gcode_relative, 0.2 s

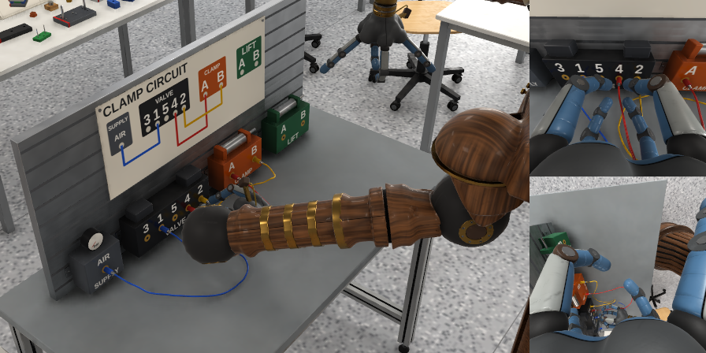R 622 -381 315, 0 0 -100, -65 76 0, 40, tips 0 -30 163, 146 0 158, 0 30 163, -146 0 157. L 768 142 93, 96 4 -28, 23 -70 68, 35, tips 0 27 179, 27 0 179, 0 -28 179, -27 0 178. Base. Camera -217 1160 1286, 50 -62 -61, -78 -63 0

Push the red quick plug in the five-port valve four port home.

T2 G91 G1 X-36.2 Y-0.2 Z40.4 A0.0 B0.0 C0.0 S36.1
T2 M100 (middle) -0.1 1.3 -0.3
T2 M100 (ring) 1.6 0.7 0.2
